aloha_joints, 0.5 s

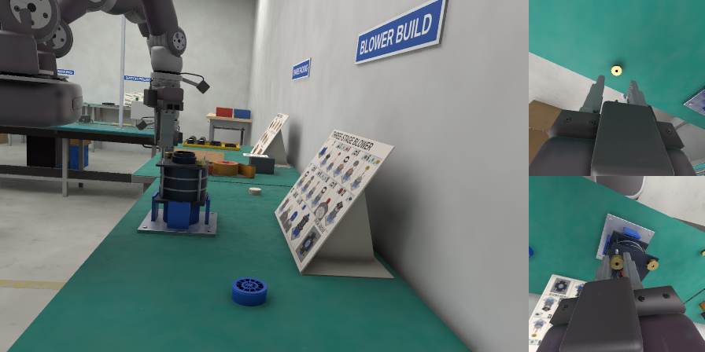R joints -33 10 39 105 0 26 -160, 328 -13 214, 0 0 -100, -23 97 0, 24. L joints 26 38 38 87 0 16 -25, 395 355 87, 1 0 -100, 3 -100 0, 43. Torso joints 809. Base. Camera 188 -964 326, 38 91 -18, 92 -37 9
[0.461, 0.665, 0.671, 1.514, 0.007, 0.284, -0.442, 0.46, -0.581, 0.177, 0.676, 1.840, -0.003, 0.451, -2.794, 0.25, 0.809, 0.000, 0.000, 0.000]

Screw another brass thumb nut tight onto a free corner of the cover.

[0.461, 0.665, 0.671, 1.514, 0.007, 0.284, -0.442, 0.46, -0.587, 0.205, 0.686, 1.823, -0.025, 0.433, -2.769, 0.00, 0.809, 0.000, 0.000, 0.000]
